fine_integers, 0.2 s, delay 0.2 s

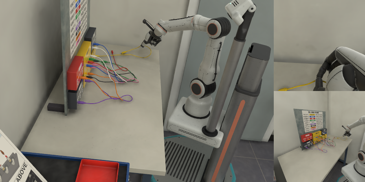R 577 -284 82, 50 6 -87, 12 -99 0, 0, tips 25 57 155, 27 74 157, 10 64 89, -14 61 79, -31 59 72. Base. Camera -102 1474 918, 30 -78 -55, -90 -42 11
57704,-28436,8158,-29983,-1820,-8045,0,2526,5664,15488,2721,7370,15739,963,6376,8889,-1409,6096,7934,-3104,5937,7236,0,0,0

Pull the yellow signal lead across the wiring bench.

54522,-30091,3300,-30103,-1404,-7996,0,2589,6703,14938,2871,6328,15092,959,6318,8919,-1425,6102,7911,-2991,5851,7307,4,6,-1
